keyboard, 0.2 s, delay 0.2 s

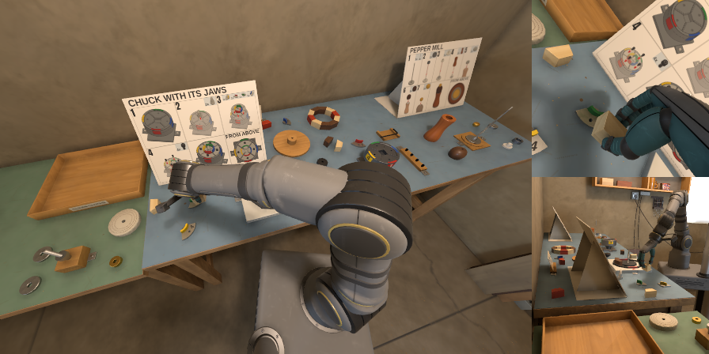R -211 497 292, 3 100 -6, -46 7 88, 19, tips 13 23 105, 16 54 105, 4 54 106. Base. Camera 1430, 0 81 59, 100 0 0

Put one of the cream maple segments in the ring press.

> d39 w24 q11 x15
